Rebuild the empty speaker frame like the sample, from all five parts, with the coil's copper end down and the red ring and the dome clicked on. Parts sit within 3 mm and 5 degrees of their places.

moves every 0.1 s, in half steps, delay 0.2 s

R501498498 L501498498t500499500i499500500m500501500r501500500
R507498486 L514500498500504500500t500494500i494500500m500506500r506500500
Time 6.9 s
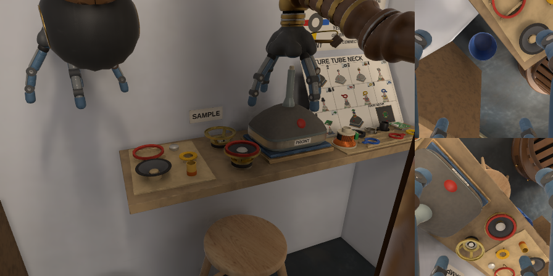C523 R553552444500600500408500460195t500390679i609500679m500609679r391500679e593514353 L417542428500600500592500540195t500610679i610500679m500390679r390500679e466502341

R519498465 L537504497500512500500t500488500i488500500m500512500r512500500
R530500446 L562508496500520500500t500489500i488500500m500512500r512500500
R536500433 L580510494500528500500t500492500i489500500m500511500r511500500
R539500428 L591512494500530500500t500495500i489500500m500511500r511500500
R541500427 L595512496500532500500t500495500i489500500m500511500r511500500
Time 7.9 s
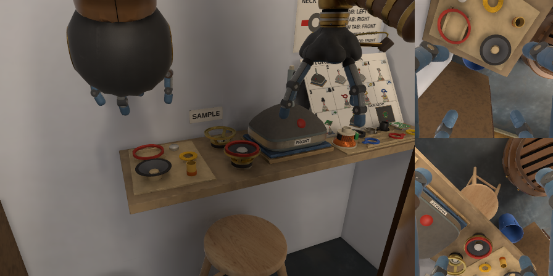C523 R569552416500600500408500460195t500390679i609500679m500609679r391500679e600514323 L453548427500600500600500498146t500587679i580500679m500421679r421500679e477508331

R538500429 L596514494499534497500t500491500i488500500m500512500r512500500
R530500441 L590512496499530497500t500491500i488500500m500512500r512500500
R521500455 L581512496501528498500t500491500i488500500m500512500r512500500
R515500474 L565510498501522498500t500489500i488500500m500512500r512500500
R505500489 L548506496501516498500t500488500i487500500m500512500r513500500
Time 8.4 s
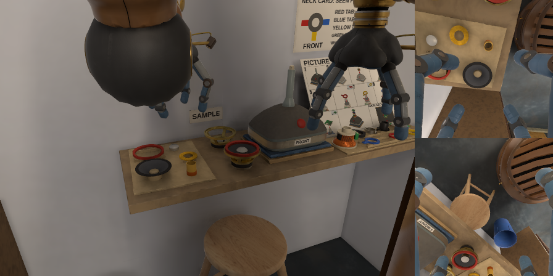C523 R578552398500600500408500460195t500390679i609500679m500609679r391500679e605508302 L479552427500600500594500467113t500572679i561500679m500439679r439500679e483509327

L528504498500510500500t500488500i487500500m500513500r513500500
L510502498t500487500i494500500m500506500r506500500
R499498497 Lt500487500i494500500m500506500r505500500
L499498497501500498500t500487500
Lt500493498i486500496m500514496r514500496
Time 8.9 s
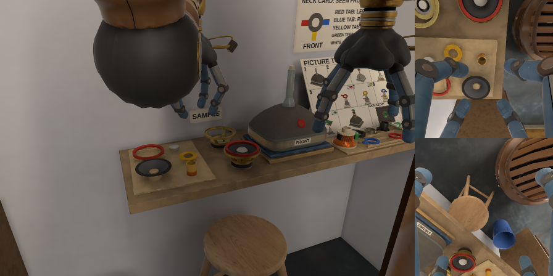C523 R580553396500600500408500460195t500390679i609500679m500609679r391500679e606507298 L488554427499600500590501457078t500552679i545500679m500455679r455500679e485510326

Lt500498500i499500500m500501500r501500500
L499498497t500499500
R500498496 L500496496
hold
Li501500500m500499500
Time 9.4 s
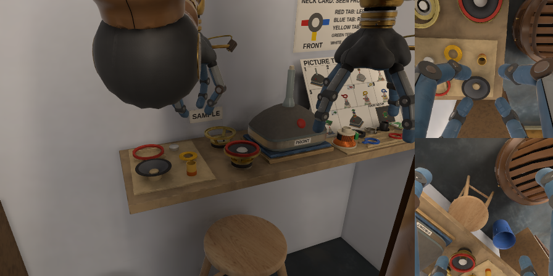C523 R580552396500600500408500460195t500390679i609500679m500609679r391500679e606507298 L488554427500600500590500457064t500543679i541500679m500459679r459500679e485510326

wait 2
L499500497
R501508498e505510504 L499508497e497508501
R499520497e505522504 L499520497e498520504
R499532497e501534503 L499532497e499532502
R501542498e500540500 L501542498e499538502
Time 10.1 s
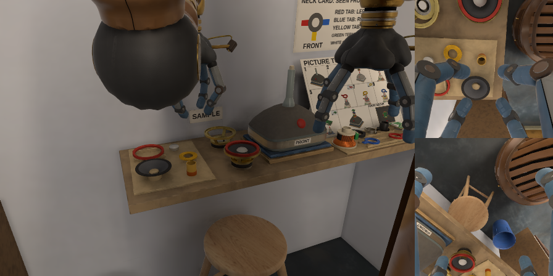C523 R580553396500600500408500460195t500390679i609500679m500609679r391500679e606507298 L488554426500600500590500457065t500542679i542500679m500458679r458500679e485510326

R501550498e500540500 L501550498e500540500
R499544497e500540500 L501544498e500540500
R499538497e499540502 L499536497e499540502
R501536498e499542502 L499536497e501540503
R501540498e499542502 L501540498e501540503
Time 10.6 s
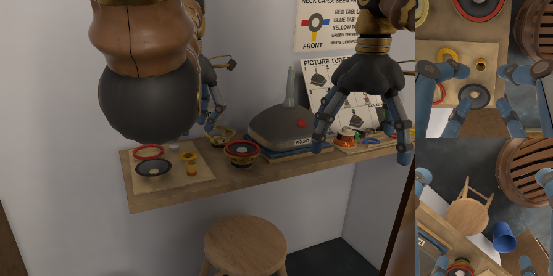C523 R580564396500600500408500460195t500390679i609500679m500609679r391500679e607517298 L488565426500600500590500457065t500542679i542500679m500458679r458500679e484521325

R498540499e499542502 L501540498e499540502
R498538499e501542503 L498536499e498538504
R501536498e501540503 L498536499e501538503
R501538498e499540502 L501538498e501538503
R499538497e499540502 L502538496e499538502
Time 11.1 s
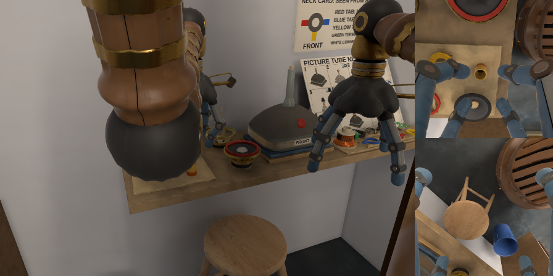C523 R580576396500600500408500460195t500390679i609500679m500609679r391500679e607529298 L488577426500600500590500457065t500542679i542500679m500458679r458500679e484532325

R499534497e499540502 L499532497e498538504
R501524498e497542505 L499522497e499538506
R501510498e497526505 L501510498
L501502498
hold
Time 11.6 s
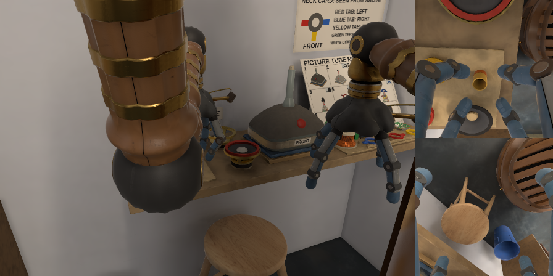C523 R580586396500600500408500460195t500390679i609500679m500609679r391500679e606540298 L488587426500600500590500457065t500542679i542500679m500458679r458500679e484543326

hold
hold
L494506499t500499500i498500500m500502500r502500500
L487512500t500495500i495500500m500505500r506500500
L487518500i495500500m500505500
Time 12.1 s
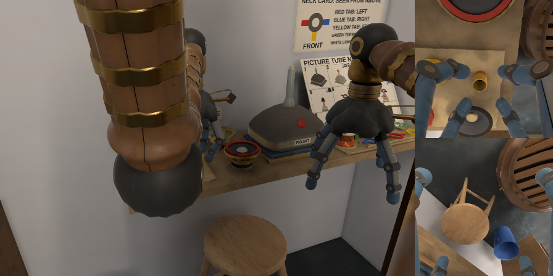C523 R580586396500600500408500460195t500390679i609500679m500609679r391500679e606540298 L488587426500600500590500457065t500542679i542500679m500458679r458500679e485544326

L488522501t500495500i494500500m500505500r506500500
L493522501t500495500i494500500m500505500r506500500
L496518498t500495500i494500500m500505500r506500500
L499512497t500495500i494500500m500506500r506500500
L499506497t500495500i494500500m500506500r506500500
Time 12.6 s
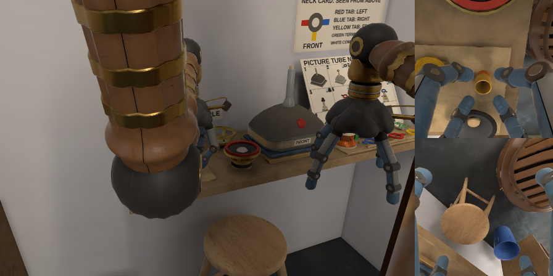C523 R580586396500600500408500460195t500390679i609500679m500609679r391500679e606540298 L485593427500600500590500457052t500536679i535500679m500464679r465500679e484544325

Lt500495500i494500500m500506500r506500500
Lt500495500i494500499m500506499r506500499
Lt500495500i494500499m500506499r506500499
Lt500495500i494500500m500505500r506500500
Lt500495500m500504500r505500500
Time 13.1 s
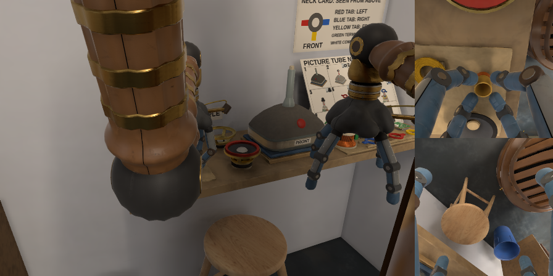C523 R580586396500600500408500460195t500390679i609500679m500609679r391500679e606540298 L485595427500600500590500457035t500527679i526500679m500473679r474500679e484544325

Lt500495500i501500500m500505500r500500499
Lt500499499i496500498m500503499r504500498
Lt500496497i490500495m500507496r508500496
L501498498t500497497i491500496m500505496r507500497
L501486498t500497498i493500497m500505497
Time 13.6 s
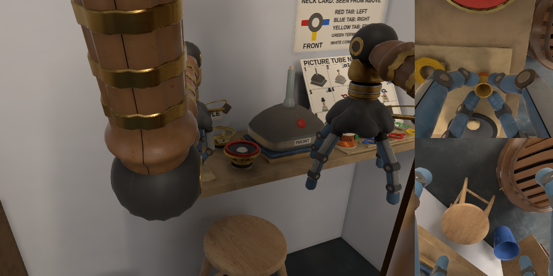C523 R580586396500600500408500460195t500390679i609500679m500609679r391500679e606540298 L485594427500600500590500457026t500523679i523500679m500478679r478500679e484544325

L501470498
L500454500
L502442505
L511438523m501505498r507499497
L523446546t500496499i492501497m501506498r508499497
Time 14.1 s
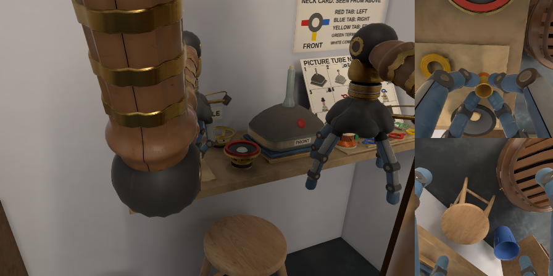C523 R580586396500600500408500460195t500390679i609500679m500609679r391500679e606540298 L485587427500600501590500457025t500523678i522500679m500478678r478500679e484544326

L533466571t500496498i492501496m501506497
L540488585
L543496591i491500496m500507497r508500496
L543498591
L544498589
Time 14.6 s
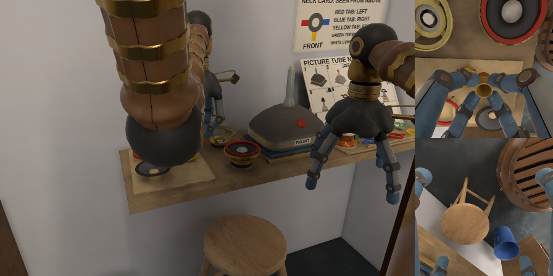C523 R580586396500600500408500460195t500390679i609500679m500609679r391500679e606540298 L493578445500600499590500457025t500522678i522500679m500478678r479500679e484537343

L542498588
L540498585503500499500
L533502575
L523510550
L512516526
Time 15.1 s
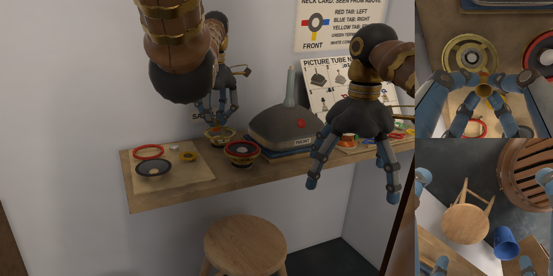C523 R580586396500600500408500460195t500390679i609500679m500609679r391500679e606540298 L505578470500600498590500457025t500523678i522500679m500478679r479500679e489520367

L505512509
hold
hold
hold
L499520497
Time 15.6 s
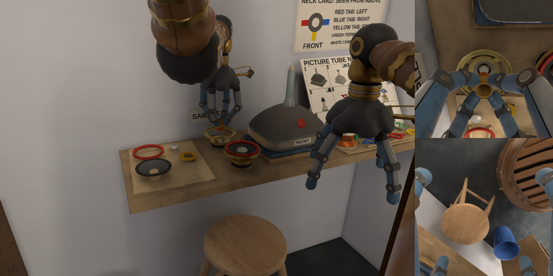C523 R580586396500600500408500460195t500390679i609500679m500609679r391500679e606540298 L508580476500600499590500457025t500523678i522500679m500478679r479500679e492514373

L497538496
L498542495
L497534496
L499526497
L499520497
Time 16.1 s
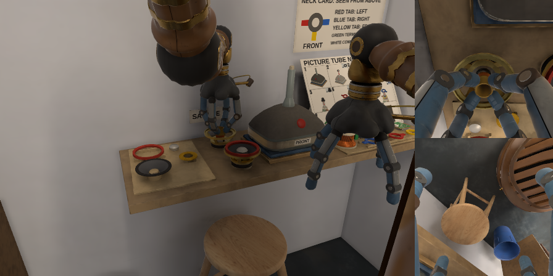C523 R580586396500600500408500460195t500390679i609500679m500609679r391500679e606540298 L507589476500600499590500457025t500523678i522500679m500478679r479500679e492514373

hold
hold
Lm502506496
L499498497
Lt500497499i493501497m501505498r506499498
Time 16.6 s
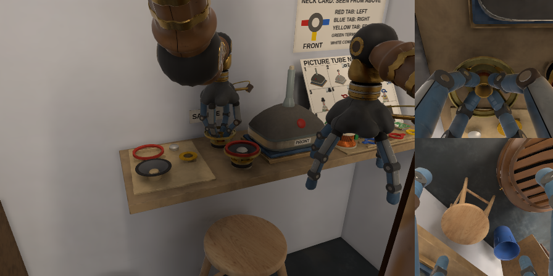C523 R580586396500600500408500460195t500390679i609500679m500609679r391500679e606540298 L507592476500600500590500457025t500523678i522500679m500478679r479500679e492514373

L499500497t500499500i498500499m500502500r502500499
Lt500501500i501500500m499500501r499500500
L499500497i501500500m500499500r499500500
Lt500502500i501500500m500498500r498500500
L499496497t500502500i502500500m500497500r497500500
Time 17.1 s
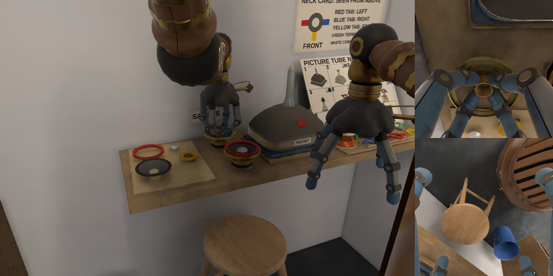C523 R580586396500600500408500460195t500390679i609500679m500609679r391500679e606540298 L507593476500600500590500457026t500523679i524500680m500478679r478500679e492515373

L499488497t500506500i507500499m500493500r491500500
L497470496t500511500i512500499m500487500r484500500
L494454493500504500500t500515500i515500500m500484500r483500500
L483452481500512500500i512500500
L471460468500522500500r494500500
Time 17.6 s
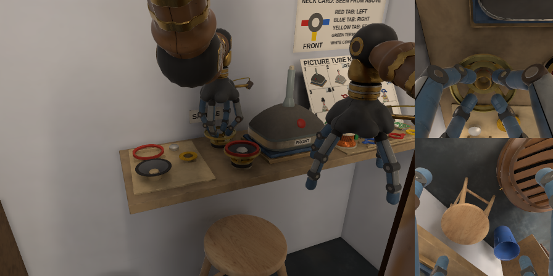C523 R580586396500600500408500460195t500390679i609500679m500609679r391500679e606540298 L507588476500600500590500457046t500533679i533500679m500468679r467500679e492515372

L461478460500530500500
L454494456498534499500
L453500454497534501500
L453500454497534501500
L453500454498534499500
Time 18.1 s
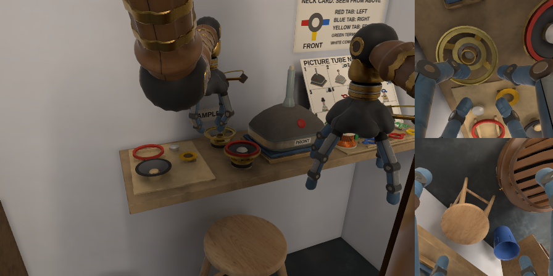C523 R580586396500600500408500460195t500390679i609500679m500609679r391500679e606540298 L498581466500600501576500436063t500542679i542500679m500459679r458500679e486523364

L451500453500534500500
L453502454499534502500
L456508457497532501500
L469524468497524501500
L482540478498516499500
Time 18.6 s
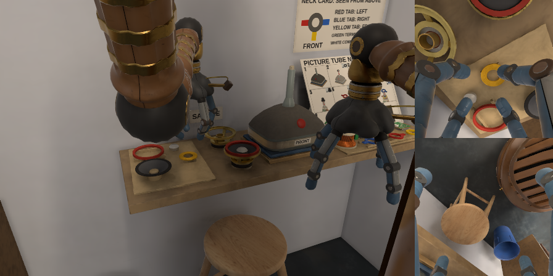C523 R580586396500600500408500460195t500390679i609500679m500609679r391500679e606540298 L485582454500600501551501414063t500542679i542500679m500459679r458500679e479531352

L490544489500508500500
L497538496
L501520498
hold
hold
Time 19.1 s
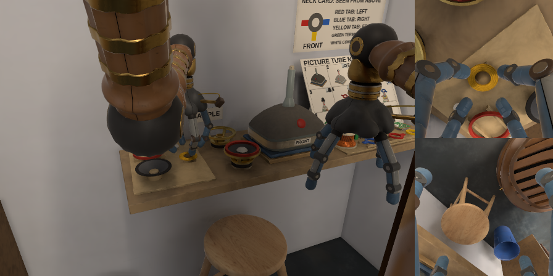C523 R580586396500600500408500460195t500390679i609500679m500609679r391500679e606540298 L481592450500600500542500409063t500542679i542500679m500459679r458500679e477534347

hold
L501508498t500497500i497500500m500503500r502500500
L501518498t500495500i495500500m500505500r505500500
L501520498t500495500m500505500
L501516498t500495500i495500500m500505500r505500500
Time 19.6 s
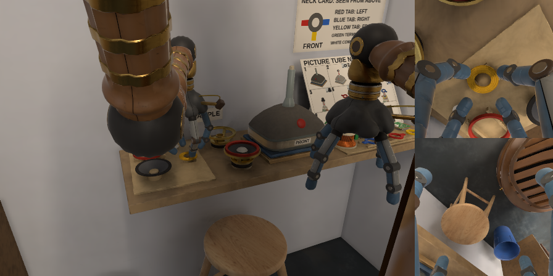C523 R580586396500600500408500460195t500390679i609500679m500609679r391500679e606540298 L481593450500600500542500409060t500540679i541500679m500460679r459500679e477534347

L500510500t500495500i495500500m500505500r505500500
L500506500t500495500i495500500m500505500r505500500
L499502497t500495500i495500500m500505500r505500500
Lt500495500i495500500m500505500r505500500
Lt500495500i495500500m500506500r505500500
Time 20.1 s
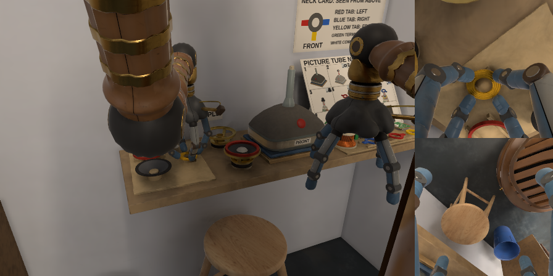C523 R580586396500600500408500460195t500390679i609500679m500609679r391500679e606540298 L481597450500600500542500409046t500532679i534500679m500467679r466500679e478534346

Lt500495500i495500500m500506500r505500500
Lt500499500i498499499m500502499r501500499
Lt500497498i494499497m500506497r506500497
Lt500494496i489499495m500511494r510500495
Lt500491496i486499494m500514494r513500494
L499498497
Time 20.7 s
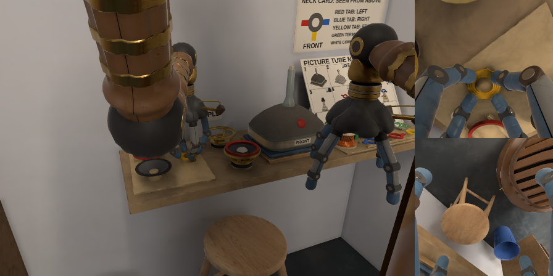C523 R580586396500600500408500460195t500390679i609500679m500609679r391500679e606540298 L481597450500600500542500409038t500528679i531501680m500470680r470500679e478534346

L502486496
L501470498m500514493
L502450501
L508436506
L531442528
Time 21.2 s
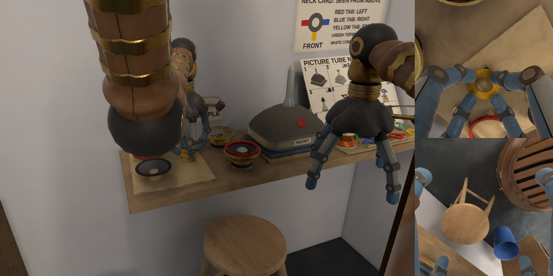C523 R580586396500600500408500460195t500390679i609500679m500609679r391500679e606540298 L481592450500600500542500409038t500528679i531501680m501470680r470500679e478534346

L554458550
L569478566e514452573
L575492571
L572498567
L567500560
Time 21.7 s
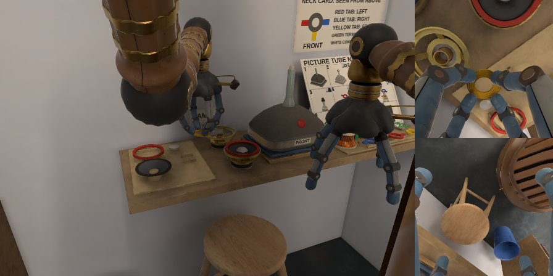C523 R580586396500600500408500460195t500390679i609500679m500609679r391500679e606540298 L494582463500600499542500409038t500528679i531501680m501470680r470500679e480527359

L547508542
L527516522
L510512507
hold
hold
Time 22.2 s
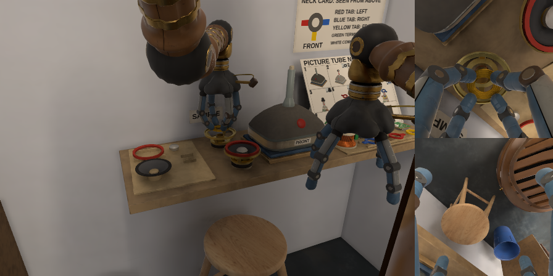C523 R580586396500600500408500460195t500390679i609500679m500609679r391500679e606540298 L508584475500600499542499409038t500528679i531501680m501470680r470500679e487514373

hold
L498512499
L497524501
L498522499
L498514499
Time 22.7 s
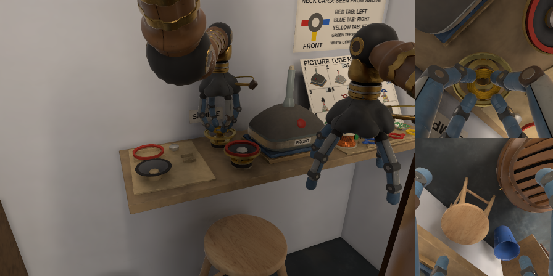C523 R580586396500600500408500460195t500390679i609500679m500609679r391500679e606540298 L508585476500600500542500409038t500528679i531501680m501470680r470500679e488514373

L499508497
hold
hold
hold
L497504496t500492496m499514494
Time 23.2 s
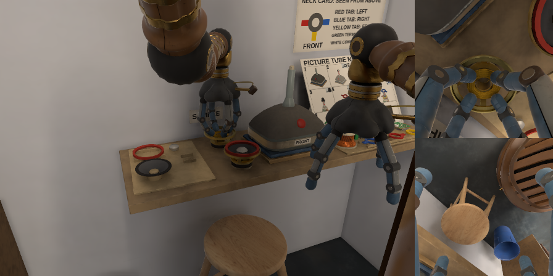C523 R580586396500600500408500460195t500390679i609500679m500609679r391500679e606540298 L507589476500600500542500409038t500528679i531501680m501470680r470500679e488514373

L497508496t500495497i490499495m499510495r509500496
Lt500501499i497499498m499503498r502500499
L498496499t500504500i501499499m499498499r498500500
Lt500505501i502499500m499496500r497500500
L499496497t500504500i503499500
Lm500498500
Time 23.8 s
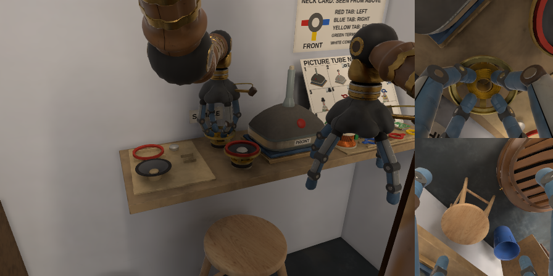C523 R580586396500600500408500460195t500390679i609500679m500609679r391500679e606540298 L507591476500600500542500409038t500529678i531501679m501471679r470500679e488514373

hold
L499494497t500502500i503500500m500497500r496500500
L494474493t500508500i508500500m500491500r489500500
L487454485500502500500t500513500i513500500m500486500r486500500
L465456461500510500500t500516500i516500500m500483500r484500500
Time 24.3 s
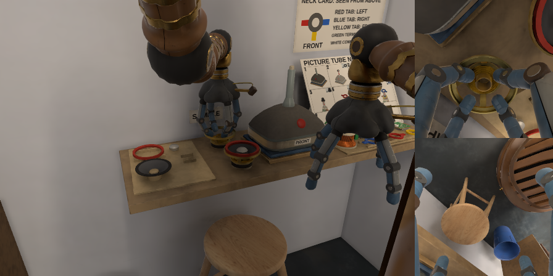C523 R580586396500600500408500460195t500390679i609500679m500609679r391500679e606540298 L507590476500600500542500409047t500534679i534500679m500467679r467500679e488514373

L445470439500516500500t500517500i518500500m500482500r483500500
L432486424498516499500t500516500i517500500m500483500r483500500
L427496419497518501500i512500500
L427500419497520501500
L427500421497518501500
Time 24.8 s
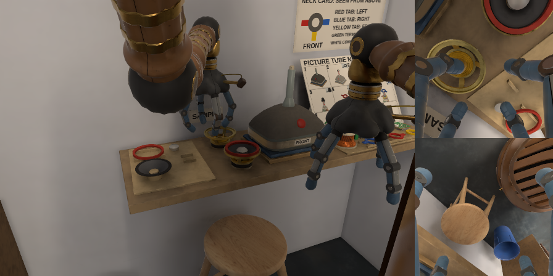C523 R580586396500600500408500460195t500390679i609500679m500609679r391500679e606540298 L496581464501600501533501406095t500558679i556500679m500443679r443500679e481525361

L427500421497518501500
L427502419497518501500
L426502419497518501500
L427500419499520502500
L434504425499518502500
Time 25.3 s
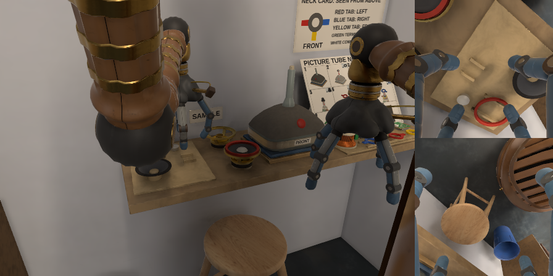C523 R580586396500600500408500460195t500390679i609500679m500609679r391500679e606540298 L476581442501600501515501401105t500562679i562500679m500438679r437500679e474537341

L440512434497514501500
L461522457497510501500
L483530481
L496522494
hold
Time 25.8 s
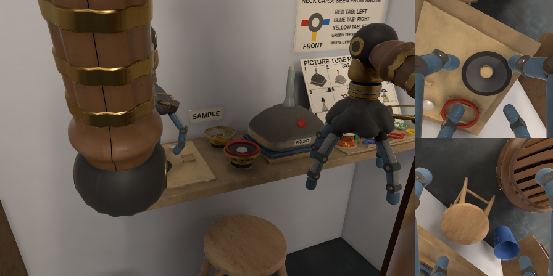C523 R580586396500600500408500460195t500390679i609500679m500609679r391500679e606541298 L460584424501600501500501400105t500562679i562500679m500438679r437500679e473543325

hold
hold
L501508498t500495500i495500500m500505500r505500500
L501520498
L501522498t500495500i495500500m500505500r505500500
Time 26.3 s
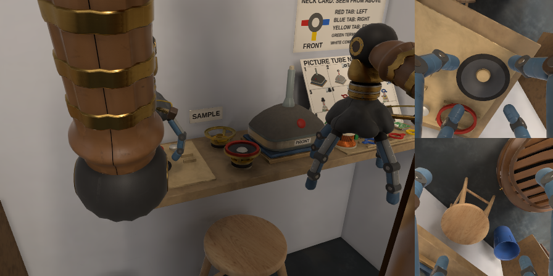C523 R580586396500600500408500460195t500390679i609500679m500609679r391500679e606541298 L459587424500600500500500400105t500562679i562500679m500438679r437500679e474544324

L501518498t500495500i495500500m500505500r505500500
L501510498t500495500i495500500m500505500r505500500
L501506498t500495500i495500500m500505500r505500500
Lt500495500i495500500m500505500r505500500
Lt500499500i495500500m500505500r505500500
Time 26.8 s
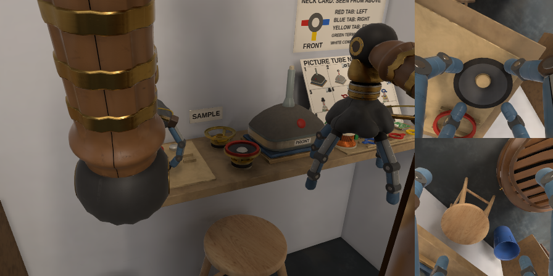C523 R580586396500600500408500460195t500390679i609500679m500609679r391500679e606541298 L459592423500600500500500400090t500554679i555500679m500445679r445500679e474544323

Lt500501500i495500500m500505500r499500500
Li495500500m500501500
Lt500499500i498500500m500502500r502500500
Lt500495499i494499498m500507498r508500498
Lt500491498i490499497m500511497r513500497
